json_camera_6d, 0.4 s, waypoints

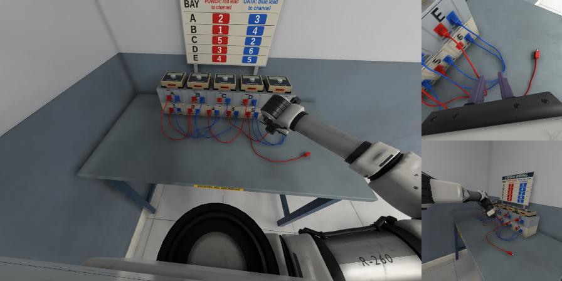R 284 -51 608, 42 18 89, 72 53 -45, 28. Base. Head 5 50. Camera 543, 0 -64 -76
{"arm": {"position": [0.284, -0.051, 0.608], "rotation": [0.554, -0.827, -0.096, 0.716, 0.532, -0.451], "gripper": 0.028}, "base": [0.000, 0.000, 0.000], "head": [0.088, 0.871]}

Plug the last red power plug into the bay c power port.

{"arm": {"position": [0.424, 0.025, 0.608], "rotation": [0.673, -0.700, -0.240, 0.487, 0.663, -0.569], "gripper": 0.028}, "base": [0.000, 0.000, 0.000], "head": [0.087, 0.871]}
